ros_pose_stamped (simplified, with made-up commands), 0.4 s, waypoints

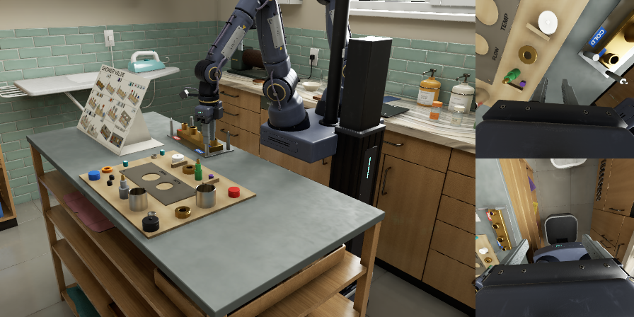R 370 70 346, 0 0 -100, 0 -100 0, 110. L 81 514 106, 1 -1 -100, 45 -89 1, 29. Base. Camera -947 1272 563, 70 -60 -38, -65 -76 1
right_pose: {position: {x: 0.3703, y: 0.0703, z: 0.3465}, orientation: {x: 1.000, y: 0.000, z: -0.001, w: 0.001}}
right_gripper: {position: 0.1100}
left_pose: {position: {x: 0.0811, y: 0.5143, z: 0.1065}, orientation: {x: 0.973, y: 0.230, z: 0.005, w: 0.004}}
left_gripper: {position: 0.0287}
base: {forward: 0.0000, left: 0.0000, turn_left: 0.000}

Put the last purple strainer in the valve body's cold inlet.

right_pose: {position: {x: 0.3706, y: 0.0704, z: 0.3464}, orientation: {x: 1.000, y: 0.000, z: -0.001, w: 0.000}}
left_pose: {position: {x: -0.0004, y: 0.5666, z: 0.0909}, orientation: {x: 0.998, y: 0.070, z: 0.001, w: 0.000}}
left_gripper: {position: 0.0300}
base: {forward: 0.0001, left: 0.0000, turn_left: 0.000}
